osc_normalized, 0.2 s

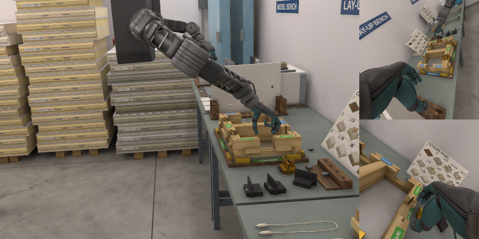R 492 -328 147, 0 1 -100, 99 -13 0, 54, tips 15 12 124, 24 82 125, 6 82 125, -10 40 66. L 412 334 345, 0 0 -100, -64 77 0, 53, tips 15 -13 124, 23 -80 125, 6 -81 126, -10 -40 66. Base. Camera -64 -1671 657, 14 94 -30, 98 -16 -6

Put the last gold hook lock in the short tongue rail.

[0.154, -0.233, -0.002, -0.010, 0.010, -0.008, -0.14, 0.000, 0.000, 0.000, 0.000, 0.000, 0.000, 0.000, 0.000, 0.000, 0.000, 0.000, 0.000, 0.000, 0.000, 0.000, 0.000, 0.000, 0.000, -0.09, 0.000, 0.000, 0.000, 0.000, 0.000, 0.000, 0.000, 0.000, 0.000, 0.000, 0.000, 0.000, 0.000, 0.000, 0.000]
